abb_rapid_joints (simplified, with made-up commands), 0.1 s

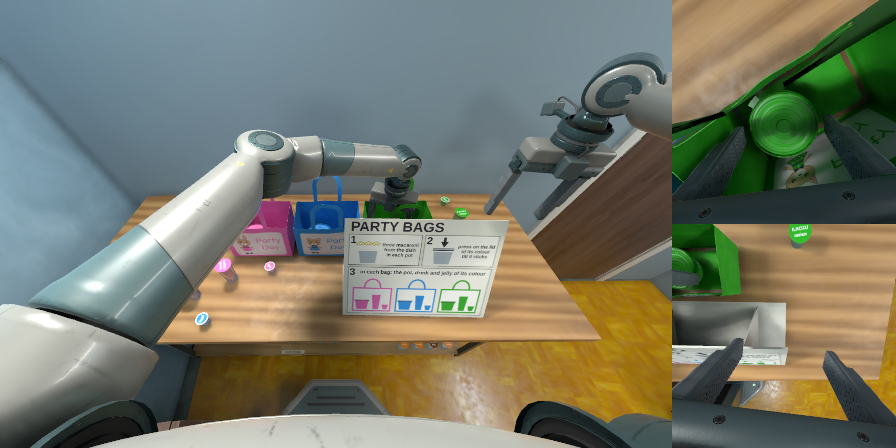R joints 105 70 -93 115 99 -98 54, 501 -418 290, 0 0 -100, -15 -99 0, 101. L joints 87 -10 -106 62 -86 75 -132, 623 -170 79, 0 0 -100, -41 -91 0, 98. Torso joints 780. Base. Head 0 49. Camera 135 -4 663, 66 0 -75, 0 -100 0
T_ROB_R: MoveAbsJ [104.8,70.0,-92.7,115.3,99.3,-98.1,54.4], v10, fine, tool0;
T_ROB_R: g_MoveTo 100.5;
T_ROB_L: MoveAbsJ [86.9,-10.3,-105.8,61.6,-85.6,75.2,-132.4], v10, fine, tool0;
T_ROB_L: g_MoveTo 97.7;
Set_torso [780.3];
Set_base [0.0,0.0,0.0];
Set_head [0.1,48.6];

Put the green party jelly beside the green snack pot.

T_ROB_L: MoveAbsJ [92.0,-9.2,-102.7,64.2,-82.6,79.3,-131.7], v300, fine, tool0;
Set_base [0.0,-0.1,0.0];
